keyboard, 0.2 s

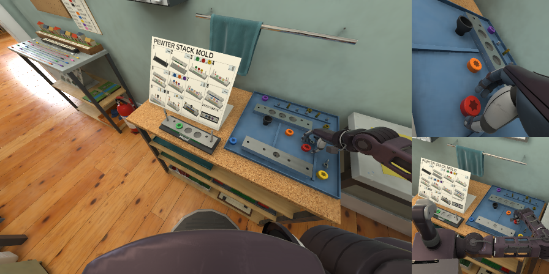R 417 478 291, 0 100 -1, -10 1 99, 40, tips 12 13 104, 20 65 105, 5 66 105, -9 34 55, -18 33 50. Base. Camera 508, 0 82 57, 100 0 0

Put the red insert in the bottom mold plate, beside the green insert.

> f7
